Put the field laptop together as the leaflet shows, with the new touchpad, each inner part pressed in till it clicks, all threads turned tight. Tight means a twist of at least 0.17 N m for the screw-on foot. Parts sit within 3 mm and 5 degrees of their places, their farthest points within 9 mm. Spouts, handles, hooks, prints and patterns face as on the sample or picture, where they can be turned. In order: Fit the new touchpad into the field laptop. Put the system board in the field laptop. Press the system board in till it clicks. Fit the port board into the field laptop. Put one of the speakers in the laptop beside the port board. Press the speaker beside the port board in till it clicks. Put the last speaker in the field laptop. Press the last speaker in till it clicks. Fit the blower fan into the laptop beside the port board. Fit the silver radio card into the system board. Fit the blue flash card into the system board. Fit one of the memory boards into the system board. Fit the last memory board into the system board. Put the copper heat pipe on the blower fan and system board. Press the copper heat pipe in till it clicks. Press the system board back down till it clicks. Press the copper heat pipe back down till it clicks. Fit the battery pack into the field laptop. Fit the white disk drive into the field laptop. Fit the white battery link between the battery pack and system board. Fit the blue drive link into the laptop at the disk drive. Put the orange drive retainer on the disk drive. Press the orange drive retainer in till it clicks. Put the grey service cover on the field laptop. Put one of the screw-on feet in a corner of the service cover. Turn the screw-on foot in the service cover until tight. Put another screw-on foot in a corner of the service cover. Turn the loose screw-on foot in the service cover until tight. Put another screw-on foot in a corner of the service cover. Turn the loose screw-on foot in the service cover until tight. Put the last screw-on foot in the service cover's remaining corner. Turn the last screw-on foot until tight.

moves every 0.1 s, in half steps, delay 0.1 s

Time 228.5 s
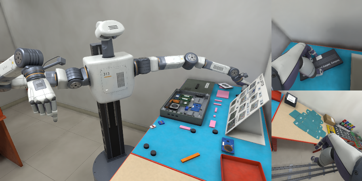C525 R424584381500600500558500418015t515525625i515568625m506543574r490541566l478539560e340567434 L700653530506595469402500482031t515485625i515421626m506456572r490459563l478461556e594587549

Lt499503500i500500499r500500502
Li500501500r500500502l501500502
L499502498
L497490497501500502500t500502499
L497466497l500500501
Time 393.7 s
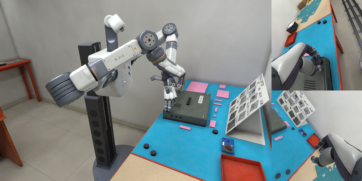C525 R536576405500600500599500487015t515525625i515568625m506543574r490541566l478539560e441559380 L544642484500600500507500600020t515471624i524435625m506437625r490457556l478458551e562538566

L501502502500496500500t500502500i500498500m500498500
L501502502500488500500t500504500i500496500m500496500e510518513
L498504501503460501500t500507500i500493500m500492500r500501502l500501501
L498502501503428501500t500506500i500493500m500491500r500503503l500501503e538592538
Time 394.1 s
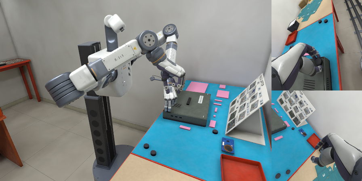C525 R536576405500600500599500487015t515525625i515568625m506543574r490541566l478539560e441559380 L545642484500600500501500600027t515475624i524432625m506434625r490457556l478458551e563539568

L501500502500404500500t500503500i500496500m500495500r500501505l500501503e534594513
L503500501499392498500t501501500i500499500m500497500r500501503l501502506
L499500498499388498500r500499505l500500503e510546428
L498500496499388498500r500501505l500499503
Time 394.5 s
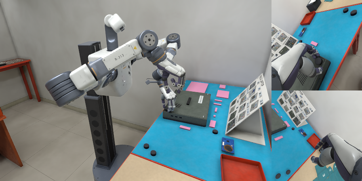C525 R536576406500600500599500487015t515525625i515568625m506543574r490541566l478539560e441558380 L544642485499600500435499576037t515479624i524427625m506427625r490459561l478461557e569557567

L497500497502388499500m500501500r500501505l500500502e491522390
L497500499502390499500l501501503
L497500499502390499500
L498500501502390499500e477526407
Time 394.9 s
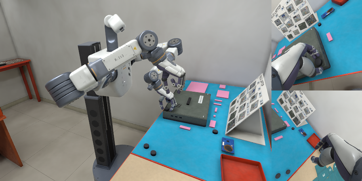C525 R536576405500600500599500487015t515525625i515568625m506543574r490541566l478539560e441559380 L544642484499600499402500522037t515479624i524427625m506428625r490460566l478461559e568561552

L499500498502390499500
L499500498502394499500e482550440
L497502499503426501500e492558466
hold
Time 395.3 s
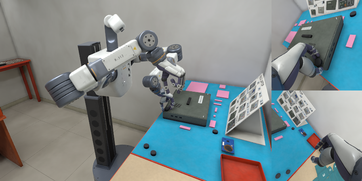C525 R536576405500600500599500487015t515525625i515568625m506543574r490541566l478539560e441559380 L544642484500600499412500453036t515479624i524427625m506428625r490460566l479461560e565568538

L500500500500492500500
hold
hold
hold
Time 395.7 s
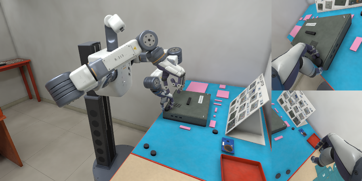C525 R536576405500600500599500487015t515525625i515568625m506543574r490541566l478539560e441558380 L544642484500600500416500446036t515479624i524427625m506428625r490460566l479461560e565573537

L502500499500502500500t500495500i500505500m500504500
L503500501
R500500500 L503500501500502500500t500495500i500505500m500504500
Lt500496500i500505500m500504500
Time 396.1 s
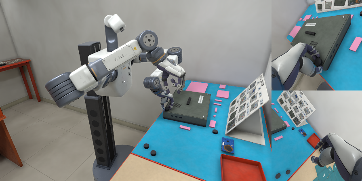C525 R536576405500600500599500487015t515525625i515568625m506543574r490541566l478539560e441559380 L544642484500600500415500447028t515475624i524432625m506432625r490460566l479461560e565572537

L502500499500504500500t500496500i500505500m500504500
L500500500500508500500t500501500i500505500m500504500
L500500500500530500500i499500500m500504500e497460503
L500500500500556500500m500505500
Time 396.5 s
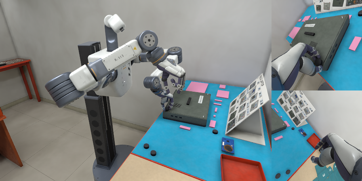C525 R536576405500600500599500487015t515525625i515568625m506543574r490541566l478539560e441559380 L544642484500600500413500450024t515474625i524435626m506435625r490460566l479461560e565572537

L501500497500586500500t500492499i499504499m500502499r500500499l500500499
L501500497500604500500t501486497i499508498m500503498r500500497l500500497
L501500497500616500500t501485496m500504497l501500497
L500500500498620501500t501488497r500500497e517470599
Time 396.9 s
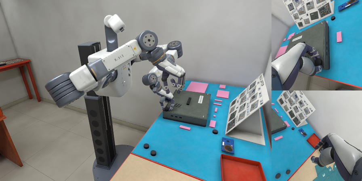C525 R536576405500600500599500487015t515525625i515568625m506543574r490541566l478539560e441559380 L544642484500600500401500516021t515472624i523437625m506437625r490460564l479461557e567562548

L499500498498622501500t501487496r500500497l501499498
L499500498500622500500t502485496i499507498m500505498r500500497l501500498e509470612
L499500498500622500500t502484496i499508498m500506498r500500497l500500498
L499500498500620500500t502483495r500500497l500500498e488450573
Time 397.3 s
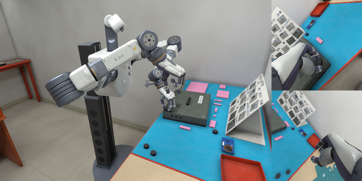C525 R536575405500600500599500487015t515525625i515568625m506543574r490541566l478539560e441558380 L544642484500600501443500582020t515472624i523437625m506437624r490460561l479460555e569557568

L497500499499608503500l500500498
L497500499499596503500r500499497l500499498e463402479
L498500496498566501500
L499498498498534501500
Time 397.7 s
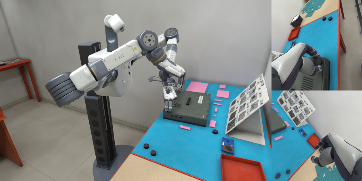C525 R537576405500600500599500487015t515525625i515568625m506543574r490541566l478539560e441559380 L544642484500600501498499600020t516472624i523436626m506437625r490460558l479460553e565546571

Lt500483495i499509497r499499499l500499499
hold
hold
Lr500498499l500499499
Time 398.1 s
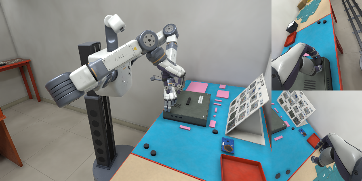C525 R537576405500600500599500487015t515525625i515568625m506543574r490541566l478539560e441559380 L544642484500600500507500600020t515472624i524437625m506437625r490459557l478459552e562539567

hold
L498498496
L498496496
hold
